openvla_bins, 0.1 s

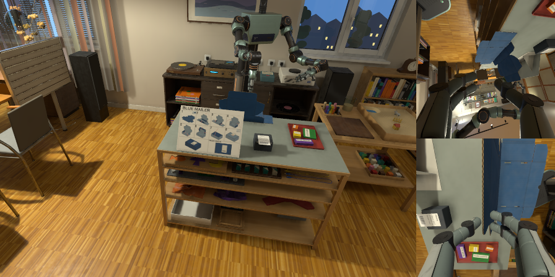R 313 -362 1782, -3 84 54, 10 -53 84, 15, tips 0 -17 145, 12 16 146, -12 15 147. L 764 -496 2056, -85 50 14, 6 36 -93, 30, tips 0 24 146, 12 -23 147, -12 -23 146. Base. Camera 1754, 3 -84 -54

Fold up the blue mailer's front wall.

128 127 127 128 128 128 69 128 128 128 128 128 128 128 128 128 128 128 128 128 128 128 62 128 128 128 128 128 128 128 128 128 128 128 128
